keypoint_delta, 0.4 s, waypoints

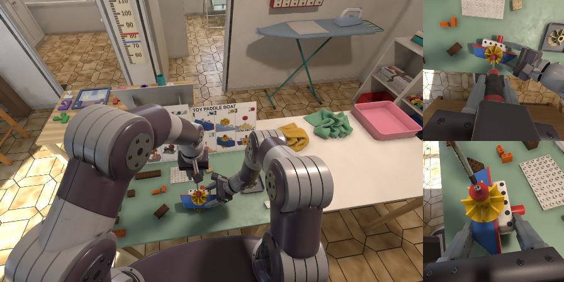R -13 830 369, -67 74 0, -1 -1 100, 69. L -57 620 356, 1 100 0, 100 -1 5, 30. Base. Camera 900, 0 77 64, 100 0 0

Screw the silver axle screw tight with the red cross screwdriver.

R500500500501500508500500489 L502500500475500532528500470 B501500500
